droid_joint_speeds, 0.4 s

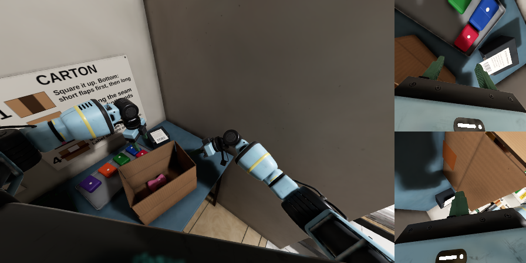R joints 55 7 -51 66 86 -63 -30, 500 94 144, -4 83 -55, -87 24 43, 0. L joints 82 53 -82 86 77 -83 -57, 509 360 168, 7 3 -100, 100 -1 7, 73. Torso joints 518. Base. Head 9 41. Camera 94 13 650, 74 11 -66, 15 -99 0

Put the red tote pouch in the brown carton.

[0.00, 0.01, 0.00, 0.02, 0.00, 0.00, 0.01, 1.00, -0.14, -0.26, -0.14, -0.84, 0.17, 0.25, -1.46, 0.33, -0.001, 0.000, 0.000, 0.000, 0.00, 0.00]
